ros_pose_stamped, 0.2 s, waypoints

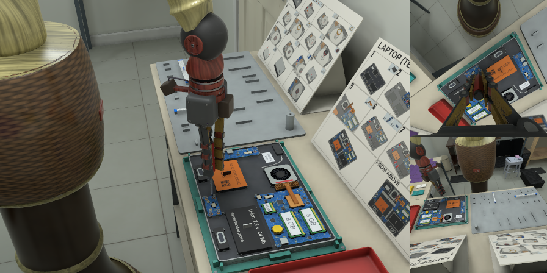R 446 -262 963, 0 0 -100, 46 89 0, 16. Camera 383 -1005 1539, 6 82 -56, 99 -10 -5
pose: {position: {x: 0.4462, y: -0.2618, z: 0.9626}, orientation: {x: 0.234, y: 0.972, z: 0.001, w: 0.001}}
gripper: {position: 0.0158}

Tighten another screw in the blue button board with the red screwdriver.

pose: {position: {x: 0.4437, y: -0.2615, z: 0.9633}, orientation: {x: 0.078, y: 0.997, z: 0.003, w: 0.000}}
gripper: {position: 0.0000}
